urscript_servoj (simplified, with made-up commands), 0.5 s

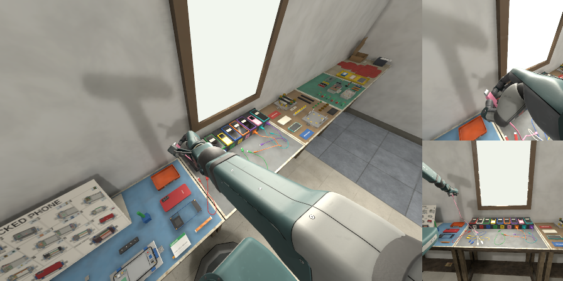R joints -84 3 120 0 58, 86 565 398, -45 54 -71, 75 66 2, 6, tips 19 30 106, 19 56 108, 6 45 62. Torso joints 698. Base. Head 52 50. Camera -13 234 825, 40 51 -77, 79 -62 0
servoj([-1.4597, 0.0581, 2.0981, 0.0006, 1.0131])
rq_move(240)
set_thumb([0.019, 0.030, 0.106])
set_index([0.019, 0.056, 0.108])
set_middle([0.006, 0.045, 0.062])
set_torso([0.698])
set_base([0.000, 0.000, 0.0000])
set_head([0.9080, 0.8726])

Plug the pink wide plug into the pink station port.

servoj([-1.4624, 0.0549, 2.0973, 0.0052, 1.0150])
rq_move(255)
set_thumb([0.018, 0.033, 0.104])
set_index([0.021, 0.047, 0.102])
set_base([0.000, 0.000, -0.0006])
